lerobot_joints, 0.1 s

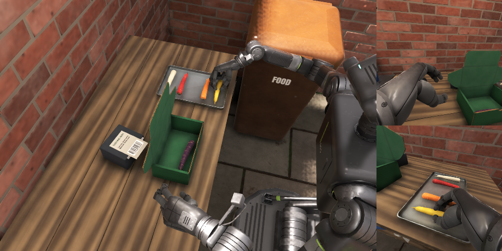R joints 8 60 9 107 83 -57 17, 485 -358 25, 9 53 -85, 99 -1 10, 11, tips 15 31 124, 24 55 125, 6 60 125, -10 40 61, -21 40 55. L joints 32 31 14 127 56 -76 38, 512 241 199, 42 -64 -64, -89 -16 -42, 40, tips 15 -19 124, 24 -74 126, 6 -75 125, -10 -40 66, -21 -39 59. Torso joints 189. Base. Camera 416 543 935, 13 -58 -80, -97 -25 3
{"right_j1.pos": 8.2, "right_j2.pos": 59.9, "right_j3.pos": 9.3, "right_j4.pos": 107.2, "right_j5.pos": 82.5, "right_j6.pos": -57.3, "right_j7.pos": 17.2, "right_grip.pos": 12, "right_thumb_x.pos": 15.4, "right_thumb_y.pos": 31.1, "right_thumb_z.pos": 124.0, "right_index_x.pos": 24.1, "right_index_y.pos": 54.7, "right_index_z.pos": 124.7, "right_middle_x.pos": 6.3, "right_middle_y.pos": 59.8, "right_middle_z.pos": 125.3, "right_ring_x.pos": -9.9, "right_ring_y.pos": 39.8, "right_ring_z.pos": 61.0, "right_little_x.pos": -20.9, "right_little_y.pos": 39.8, "right_little_z.pos": 55.2, "left_j1.pos": 32.2, "left_j2.pos": 30.8, "left_j3.pos": 13.7, "left_j4.pos": 127.2, "left_j5.pos": 55.7, "left_j6.pos": -75.9, "left_j7.pos": 37.7, "left_grip.pos": 42, "left_thumb_x.pos": 15.2, "left_thumb_y.pos": -19.3, "left_thumb_z.pos": 124.4, "left_index_x.pos": 23.8, "left_index_y.pos": -74.3, "left_index_z.pos": 125.7, "left_middle_x.pos": 5.8, "left_middle_y.pos": -74.6, "left_middle_z.pos": 125.3, "left_ring_x.pos": -10.1, "left_ring_y.pos": -39.9, "left_ring_z.pos": 66.4, "left_little_x.pos": -21.5, "left_little_y.pos": -39.1, "left_little_z.pos": 59.2, "t1.pos": 189.1, "forward.pos": 0.0, "left.pos": 0.0, "turn_left.pos": 0.0}

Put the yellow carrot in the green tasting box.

{"right_j1.pos": 9.6, "right_j2.pos": 61.3, "right_j3.pos": 9.6, "right_j4.pos": 108.4, "right_j5.pos": 82.9, "right_j6.pos": -58.5, "right_j7.pos": 19.4, "right_grip.pos": 0, "right_thumb_x.pos": 17.1, "right_thumb_y.pos": 47.3, "right_thumb_z.pos": 119.1, "right_index_x.pos": 22.5, "right_index_y.pos": 47.5, "right_index_z.pos": 122.0, "right_middle_x.pos": 5.8, "right_middle_y.pos": 50.9, "right_middle_z.pos": 121.1, "right_ring_x.pos": -10.0, "right_ring_y.pos": 39.9, "right_ring_z.pos": 59.5, "right_little_x.pos": -21.0, "right_little_y.pos": 39.8, "right_little_z.pos": 54.3, "left_j1.pos": 32.2, "left_j2.pos": 30.8, "left_j3.pos": 13.8, "left_j4.pos": 127.2, "left_j5.pos": 55.7, "left_j6.pos": -75.9, "left_j7.pos": 37.7, "left_grip.pos": 42, "left_thumb_x.pos": 15.1, "left_thumb_y.pos": -19.5, "left_thumb_z.pos": 124.4, "left_index_x.pos": 23.8, "left_index_y.pos": -74.3, "left_index_z.pos": 125.7, "left_middle_x.pos": 5.8, "left_middle_y.pos": -74.5, "left_middle_z.pos": 125.4, "left_ring_x.pos": -10.1, "left_ring_y.pos": -40.0, "left_ring_z.pos": 66.6, "left_little_x.pos": -21.2, "left_little_y.pos": -39.1, "left_little_z.pos": 59.0, "t1.pos": 189.1, "forward.pos": 0.0, "left.pos": 0.0, "turn_left.pos": 0.0}
